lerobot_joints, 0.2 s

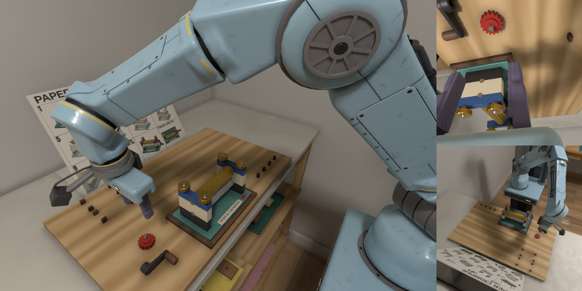R joints -49 43 -25 82 -9 74 93, 547 304 939, 0 -14 -99, 100 0 0, 50. Torso joints 477. Camera 207 479 1277, 50 -69 -52, -81 -59 2
{"j1.pos": -48.8, "j2.pos": 42.9, "j3.pos": -24.9, "j4.pos": 81.8, "j5.pos": -9.4, "j6.pos": 73.6, "j7.pos": 93.3, "grip.pos": 69, "t1.pos": 476.9}

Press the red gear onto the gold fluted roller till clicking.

{"j1.pos": -52.6, "j2.pos": 51.0, "j3.pos": -27.5, "j4.pos": 73.6, "j5.pos": -16.0, "j6.pos": 81.1, "j7.pos": 96.2, "grip.pos": 69, "t1.pos": 476.8}
